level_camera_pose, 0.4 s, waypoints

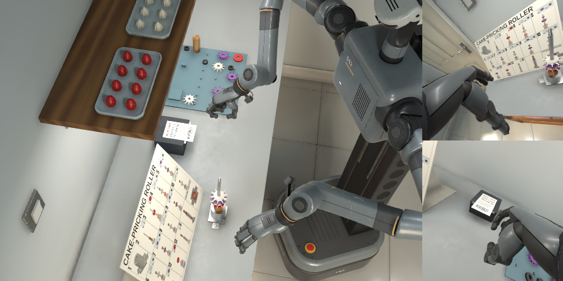R 56 1525 1126, -1 97 -25, -98 5 20, 17, tips 17 23 108, 26 69 109, 6 44 75, -13 40 67. L 150 1389 600, -1 100 0, 96 1 28, 96, tips 17 13 122, 29 -106 123, 6 -107 125, -18 -107 121. Base. Camera 2437, 1 83 56, 100 -1 0
R514881531499597475402505520017t500500500i500500500m500500500r500500500 L538847400499600500596501528096t500500500i500500500m500500500r500500500 B500500500

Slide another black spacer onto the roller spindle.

R524890570499597476404505527017
